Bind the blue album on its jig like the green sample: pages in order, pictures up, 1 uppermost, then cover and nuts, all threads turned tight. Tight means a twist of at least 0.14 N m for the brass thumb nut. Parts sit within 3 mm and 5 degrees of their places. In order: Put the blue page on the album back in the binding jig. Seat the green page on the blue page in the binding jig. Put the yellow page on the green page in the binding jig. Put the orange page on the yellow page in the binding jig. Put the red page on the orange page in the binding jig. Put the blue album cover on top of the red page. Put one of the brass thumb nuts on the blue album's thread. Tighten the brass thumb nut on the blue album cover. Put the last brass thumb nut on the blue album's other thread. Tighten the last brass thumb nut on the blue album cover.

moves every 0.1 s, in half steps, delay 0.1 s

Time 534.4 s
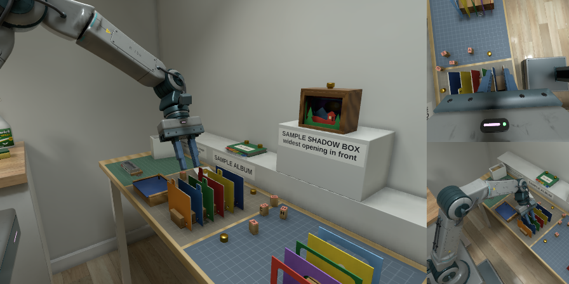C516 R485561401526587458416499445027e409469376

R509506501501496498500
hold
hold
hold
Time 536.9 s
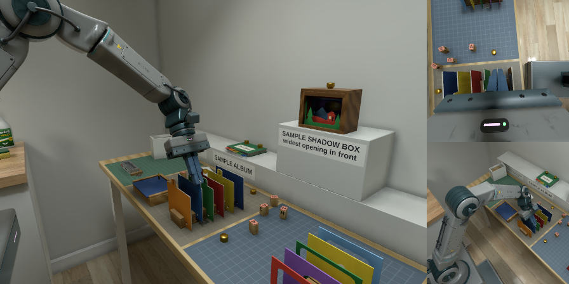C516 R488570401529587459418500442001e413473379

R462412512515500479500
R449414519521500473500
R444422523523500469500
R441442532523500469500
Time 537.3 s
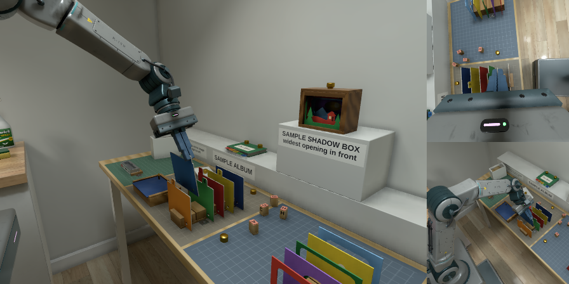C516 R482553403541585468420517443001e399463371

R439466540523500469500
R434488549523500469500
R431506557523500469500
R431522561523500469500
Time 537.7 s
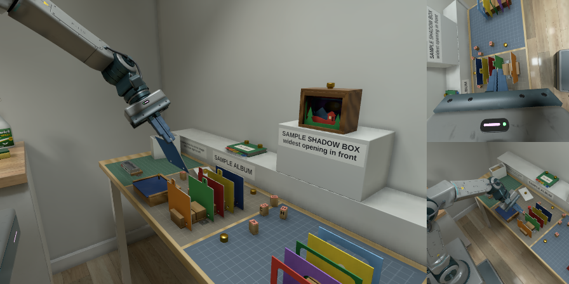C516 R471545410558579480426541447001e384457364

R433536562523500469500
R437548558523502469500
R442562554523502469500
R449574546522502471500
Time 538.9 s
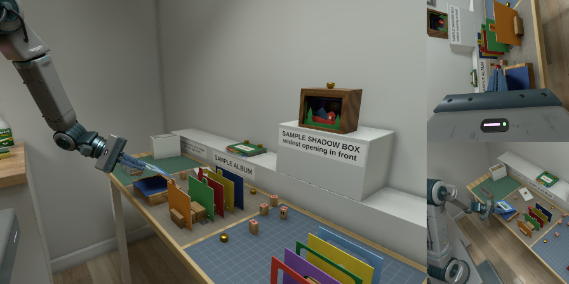C516 R445571434590544503459587471001e383468392

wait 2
R500508500502500497500
R497518501505500491500
R495530501510500487500
R495538501511500486500
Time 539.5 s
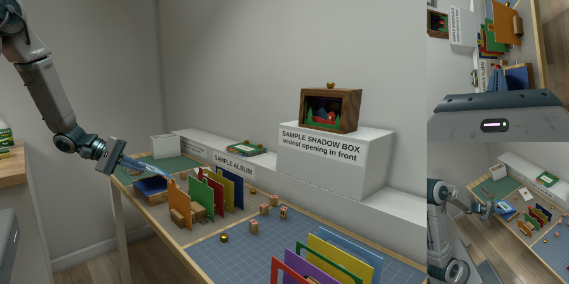C516 R445572434591541504461588472001e384469395

R497538498509500485500
R495536497509500485500
R496534495511500486500
R498534496511500486500
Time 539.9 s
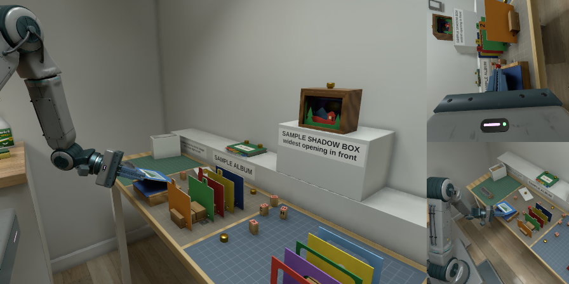C516 R444579435594532507470593478001e385478406

R498530496508500486500
R498524499506500490500
R499514497
hold
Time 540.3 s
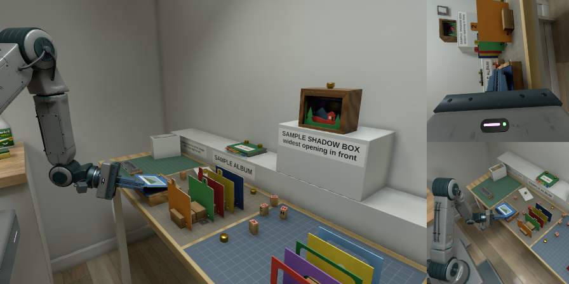C516 R443586434597522509480597485001e386487415

hold
hold
R500498500501500498540
R500498500501500498540
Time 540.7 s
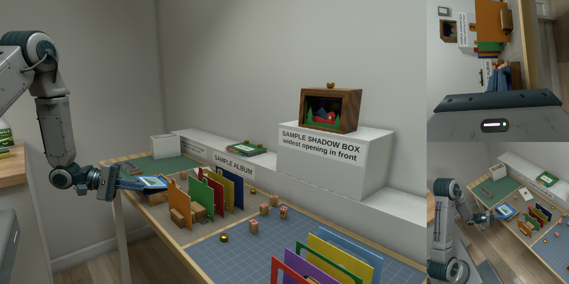C516 R443587434597521509480597486001e386488415

R500500500500500500532
hold
hold
hold
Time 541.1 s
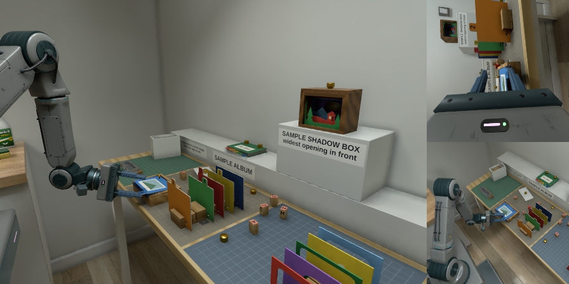C516 R443587434597521509480597486048e386488416

R493498500
R478496498
R476484493497500505478
R487466487490500513500
R509448482485500521500
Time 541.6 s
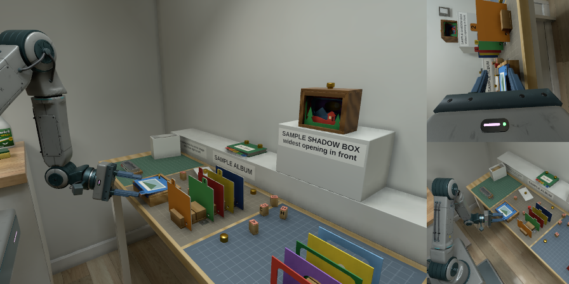C516 R440586434597522509479597485030e384486414

R523436477481500528500
R537434478479500532500
R542440476478500533500
R549450476476500532500
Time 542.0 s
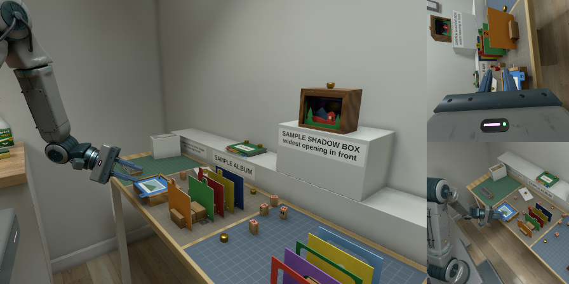C516 R444574429592540505463589473026e384469394

R556460477476500532500
R560468478476500532500
R564476478478498533500
R570482477476498532500
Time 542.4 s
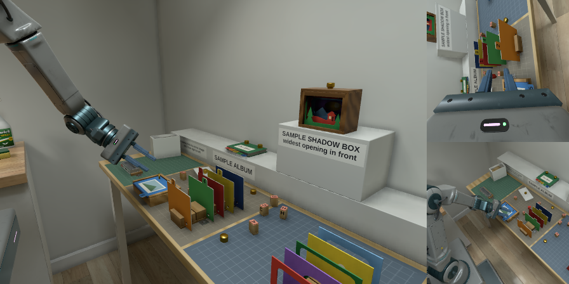C516 R455565424580560495443572460026e384461378

R575486475476498532500
R575490475476498532500
R575492475477498531500
R574496474476498532500
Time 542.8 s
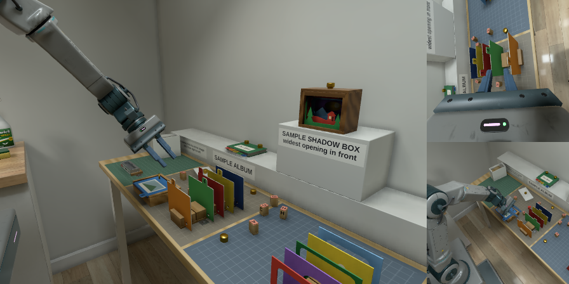C516 R470562418563576484429549449026e391461374

R570500477476500532500
R566510479476500532500
R560520482476498532500
R549528488478498529500
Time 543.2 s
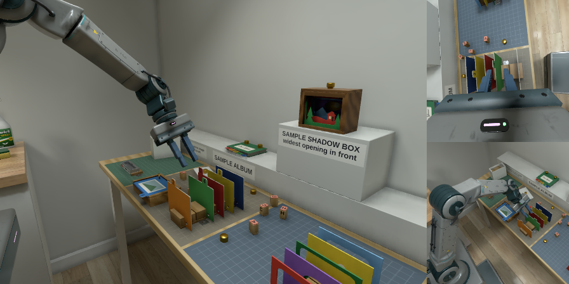C516 R484562413544584470420522444026e405468377

R536526491482500522500
R521520496490500513500
hold
hold
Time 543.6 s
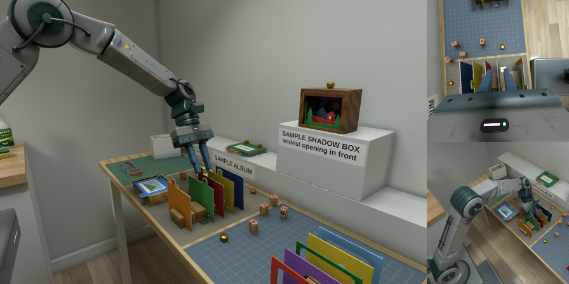C516 R492567411530586460419502442026e417477381

R499498502500498500500
hold
R500500500
hold
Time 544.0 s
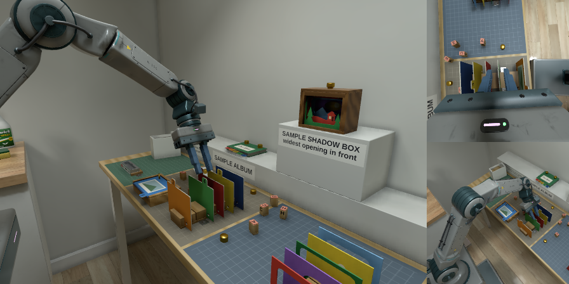C516 R492567411530587460419500441026e418477382

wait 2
R500508500
R498518499498502499500
R498528499
R500530500
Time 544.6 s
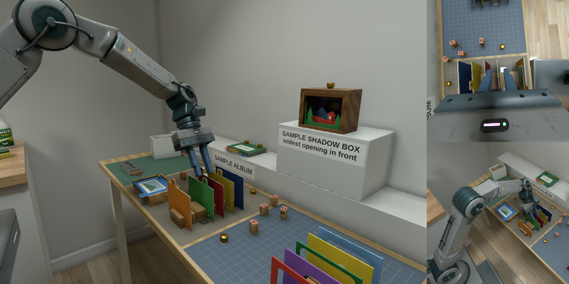C516 R492569411530586459419500442026e418478382

R501526498
R501520498
R498512499
hold
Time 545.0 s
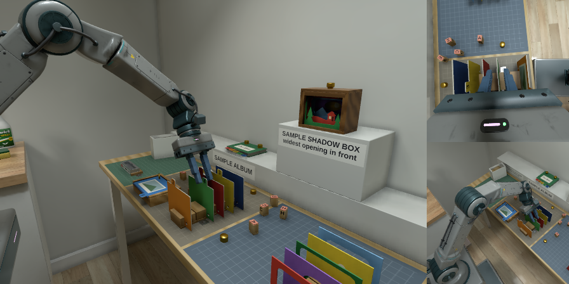C516 R492575411530586459419500442026e419480384

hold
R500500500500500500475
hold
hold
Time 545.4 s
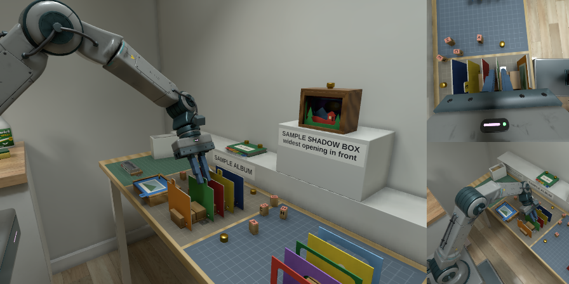C516 R492575411530586459419500442002e419480384

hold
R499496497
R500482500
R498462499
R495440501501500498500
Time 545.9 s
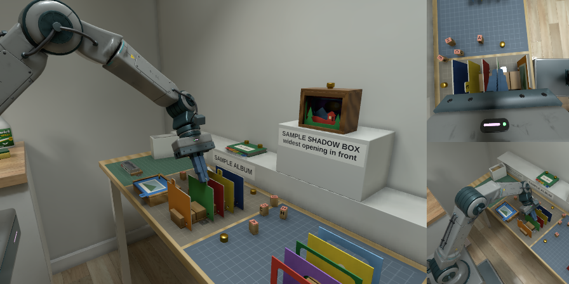C516 R492574411530586459419501442001e419479383

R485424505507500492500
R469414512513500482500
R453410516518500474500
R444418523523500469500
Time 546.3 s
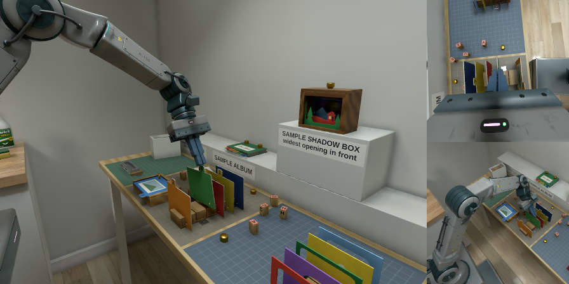C516 R489559412535586463419508442001e411472379

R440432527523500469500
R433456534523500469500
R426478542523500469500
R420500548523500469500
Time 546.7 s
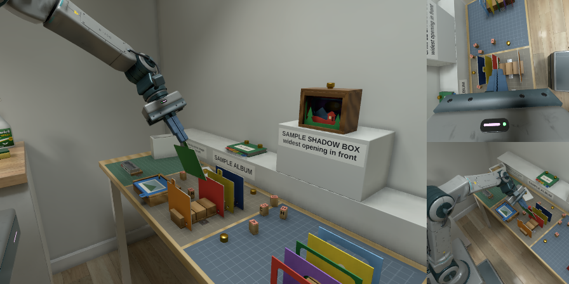C516 R479546417552582475423532445001e394461371

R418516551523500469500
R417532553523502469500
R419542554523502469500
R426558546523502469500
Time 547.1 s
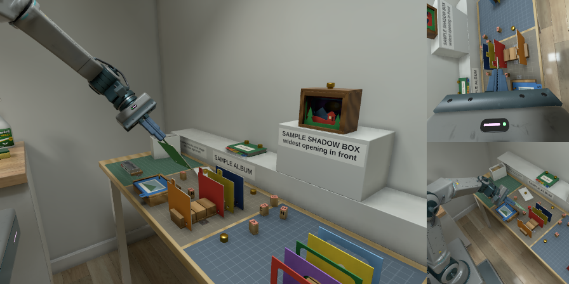C516 R460548428572569489435560453001e383458371

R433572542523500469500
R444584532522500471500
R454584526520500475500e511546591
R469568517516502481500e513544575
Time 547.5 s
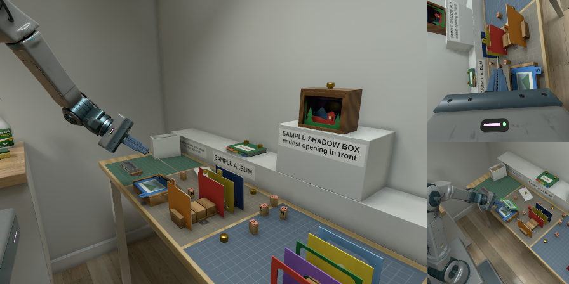C516 R446561438585552499451579464001e382463384

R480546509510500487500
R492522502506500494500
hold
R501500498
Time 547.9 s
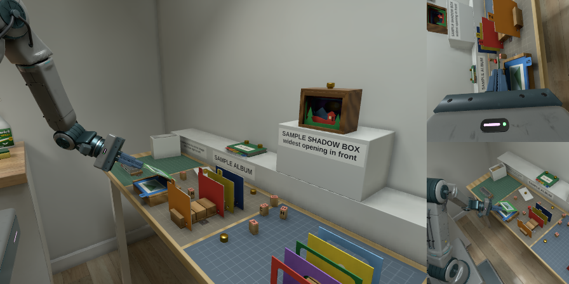C516 R441572441590543504460587471001e384470396

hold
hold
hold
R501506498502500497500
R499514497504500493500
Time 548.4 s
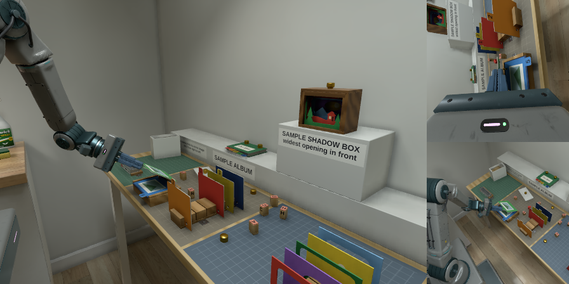C516 R441572440590544504459587471001e384470396

R496526495507500488500
R496532495510500483500
R496536495510502483500
R496534495511502486500
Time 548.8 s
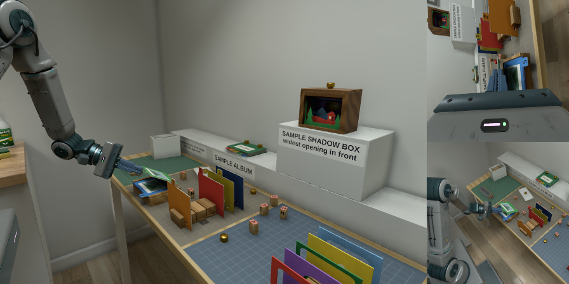C516 R441577440593536506466591476001e384475402

R496532495511500486500
R498532496509500485500
R499528497508500486500
R498520499506500490500
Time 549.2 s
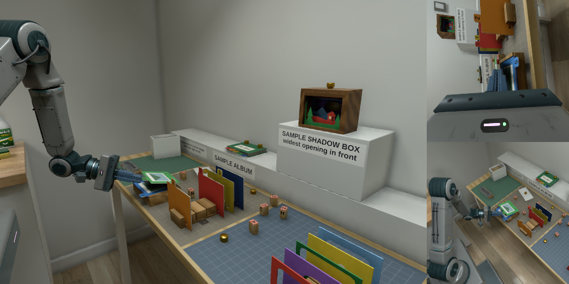C516 R440584439596525508476596483001e384484412

R499510497
hold
hold
hold
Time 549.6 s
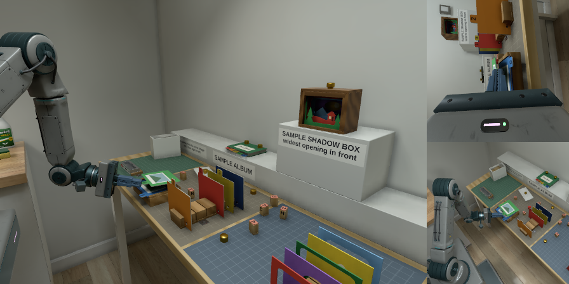C516 R440586439598520509481597486001e384488416

hold
R500500500500500500540
R500500500500500500540
R500500500500500500540
R500500500500500500511
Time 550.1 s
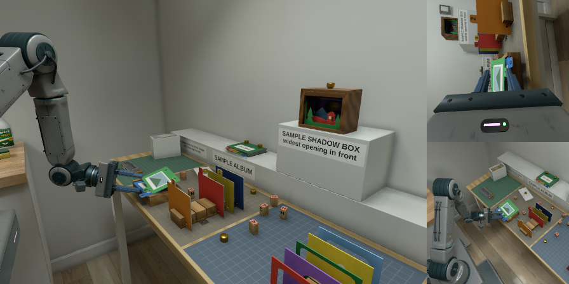C516 R440586439598520509481597486037e384488416

hold
hold
R491498499
R479494497
R476484493497500505478
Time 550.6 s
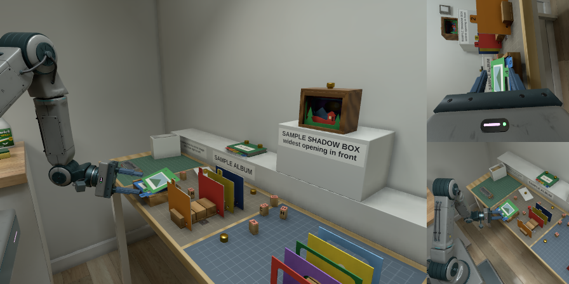C516 R439586439598520509481597486048e384488416

R490466489491500515500
R513448487484500523500
R531438483480500530500
R544438484477500531500
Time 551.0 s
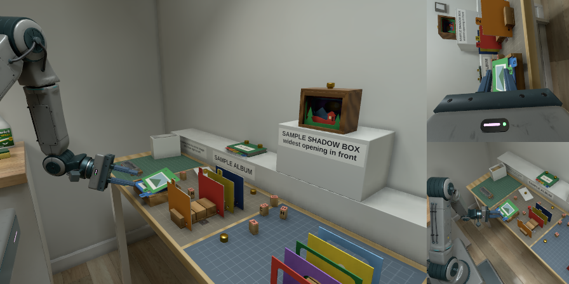C516 R437580437595529507472594480026e383479407

R551442484476500532500
R560450485476500532500
R568460487478500533500
R577470488478498533500
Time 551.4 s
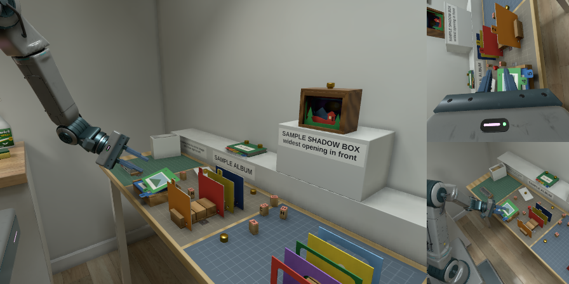C516 R448568433586551499452581465026e385465387

R583478489478498533500
R590482491476498532500
R594488491476498532500
R597490490476498532500
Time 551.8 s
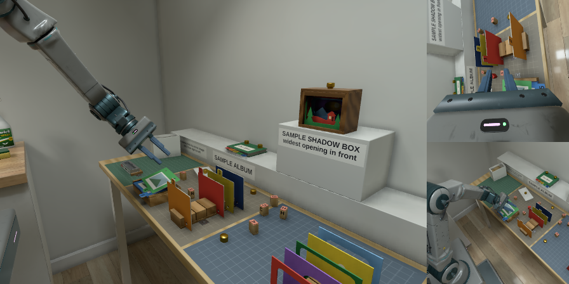C516 R465563430572569489435560454026e391464380

R596492487477500531500
R593496488477498531500
R590502491476498532500
R586510493476498532500
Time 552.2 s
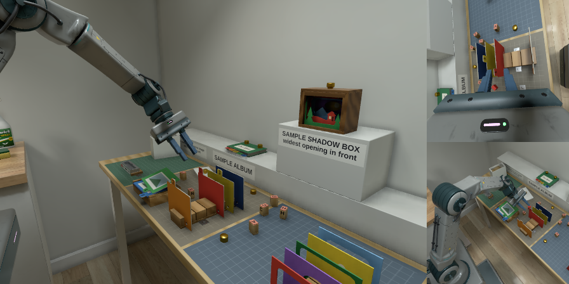C516 R484561428554581476424535446026e406470382

R578522498474498531500
R563528500479498527500
R544526501485500521500
R526516499490500513500
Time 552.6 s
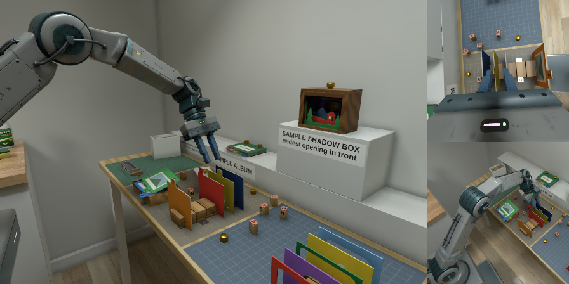C516 R500565427535586463419507442026e423486388

hold
R503502499
hold
hold
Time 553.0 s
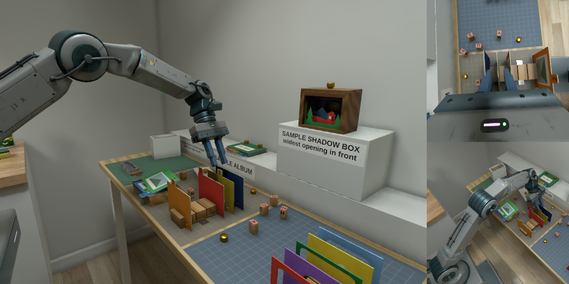C516 R503568427529586459419500442026e427492390

hold
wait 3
R502498501
hold
hold
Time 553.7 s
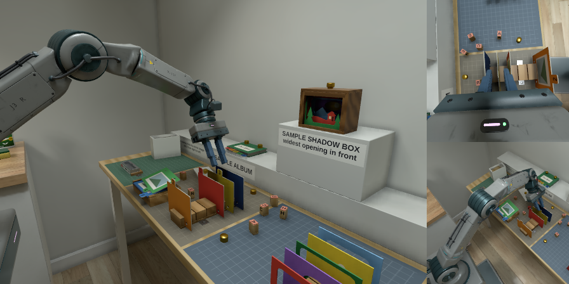C516 R503567427530586459419500442026e427492390

hold
R500508500
R502516501
R502526501
R500528500
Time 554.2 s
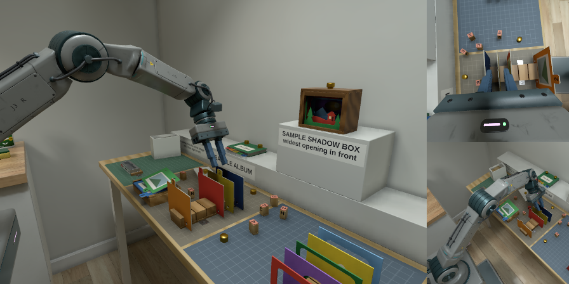C516 R503569427530586459419500442026e428493391

R500526500
R500520500
hold
hold
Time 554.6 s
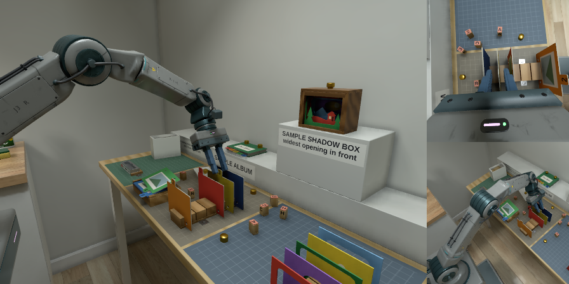C516 R504574427530586459419500442026e429494392

hold
R500500500500500500474
hold
hold
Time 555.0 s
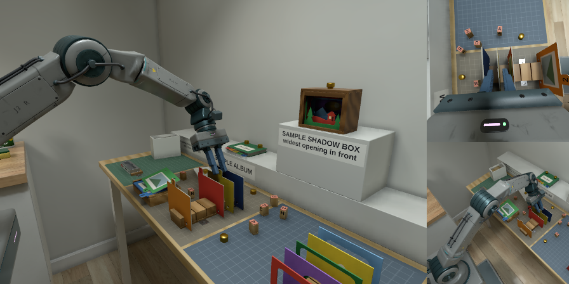C516 R504574427530586459419500442005e429495392

hold
R500492500
R500476500500500500500
R499454502501500498500
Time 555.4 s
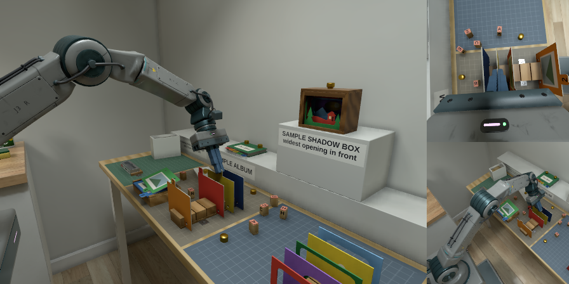C516 R503574427529586459419500442001e429495392

R493436503502500497500
R481424508509500489500
R467414513515500479500
R451414515519500472500
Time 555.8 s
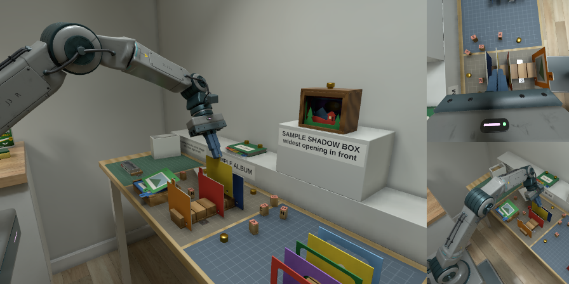C516 R501560428534586462419506442001e425488389

R442422519522500471500
R434440521522500471500
R425458525522500471500
R414480528522500471500
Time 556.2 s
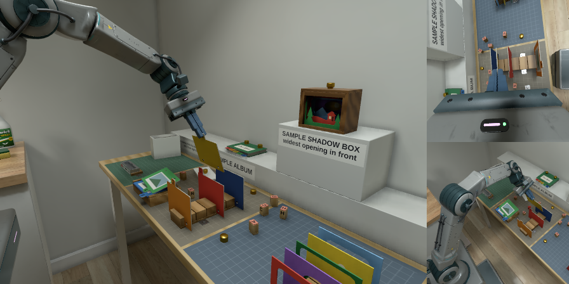C516 R489546432552581475423532445001e409472382

R405498530521500473500
R402514528519502472500
R401522529518502474500
R404532529520500475500
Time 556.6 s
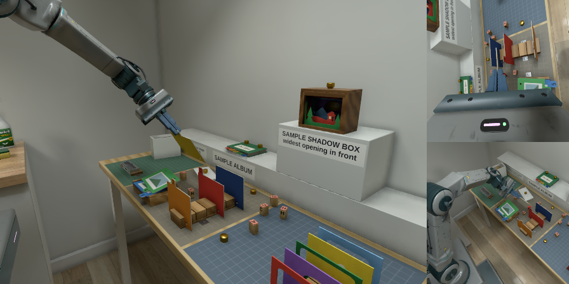C516 R469546438569572486433555451001e393463379

R408542525520500475500e468496514
R414554519520502475500
R422564514520502475500
R430574512520500475500
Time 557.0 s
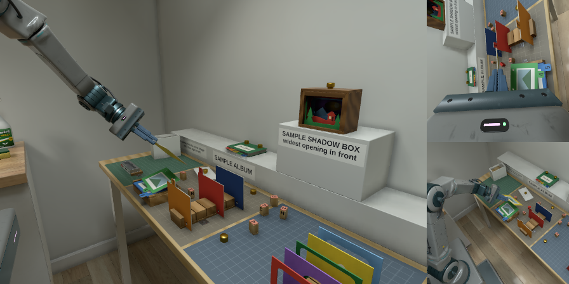C516 R451555444581558496445573460001e385462381

R438578507517500475500
R451570504514502480500
R469550500510502487500
R485528498507500492500
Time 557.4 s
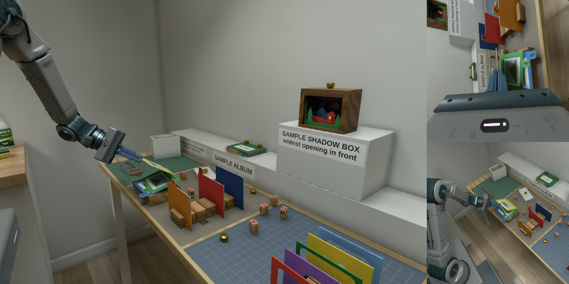C516 R439569446589545502458585469001e382469395

R494512499
hold
hold
hold
hold
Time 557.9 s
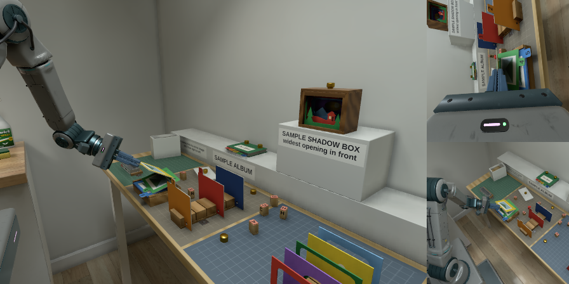C516 R438572445590543504460587471001e382471399

R510486499497500505500
R519468500495500509500
R537442496491502515500
R551426496485500521500
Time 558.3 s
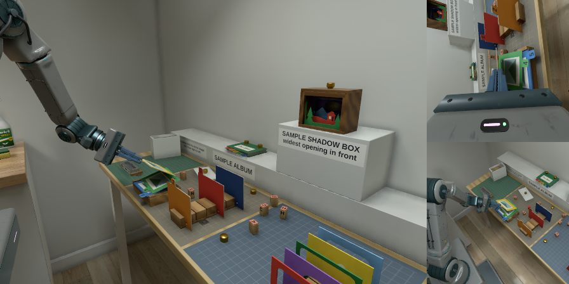C516 R440568445588547502456584468001e382469395

R569420490482500526500
R578426486479500527500
R587436482479500527500
R594446479479498527500
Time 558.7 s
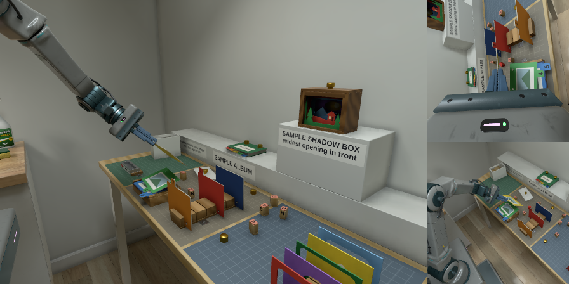C516 R455552443578562493441570458001e385463382

R601458472481498528500
R605468469479498527500
R605480469479498527500
R602492470478498529500
